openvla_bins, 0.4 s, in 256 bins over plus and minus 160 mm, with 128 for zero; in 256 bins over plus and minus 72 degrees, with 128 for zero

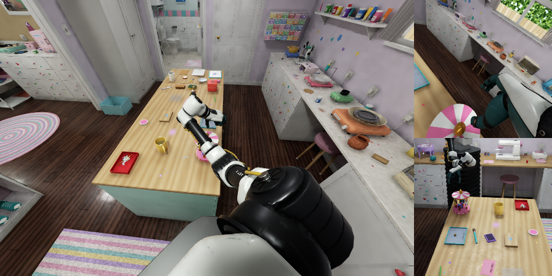R 47 -81 795, 6 54 84, 95 -28 11, 70, tips 15 4 124, 24 89 126, 6 89 125, -10 40 66, -22 39 59. Base. Head -44 47. Camera 803, 0 -69 -73

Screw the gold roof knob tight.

198 116 140 148 126 107 185 128 128 128 128 128 128 128 128 128 128 128 128 128 128 128 128 128 128 128 128
